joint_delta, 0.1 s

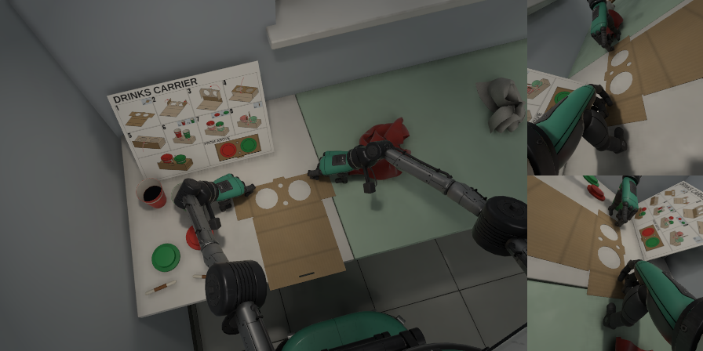R joints 66 17 -79 45 106 -45 -61, 602 -39 -1, 2 7 -100, 37 93 7, 31, tips 16 15 107, 16 79 108, 6 43 74, -10 40 66, -21 39 60. L joints 69 13 -29 3 79 -70 -102, 609 240 -1, 2 -7 -100, -31 95 -7, 30, tips 16 -16 107, 16 -78 108, 6 -44 74, -10 -40 66, -22 -39 60. Torso joints 276. Base. Camera 189 211 1035, 42 -6 -90, -25 -97 -5

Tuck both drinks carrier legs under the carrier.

R498497504498501502492500t500500500i500500500m500500500r500500500l500500500 L501500500498500500499501t500500500m500500499r500500499l500501500 B500500500
